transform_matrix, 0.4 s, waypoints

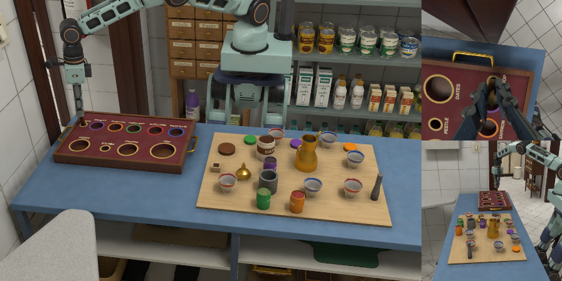R 432 -553 95, 3 -7 -100, -93 -37 0, 15. Base. Camera 1681 76 904, -81 -11 -58, -14 99 0
matrix: 0.365 -0.931 0.027 0.432 -0.928 -0.366 -0.067 -0.553 0.072 0.000 -0.997 0.095; gripper: 0.015
base: 0.000 0.000 0.000

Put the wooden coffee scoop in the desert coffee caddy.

matrix: 0.365 -0.931 0.026 0.431 -0.928 -0.366 -0.068 -0.553 0.073 0.001 -0.997 0.092; gripper: 0.007
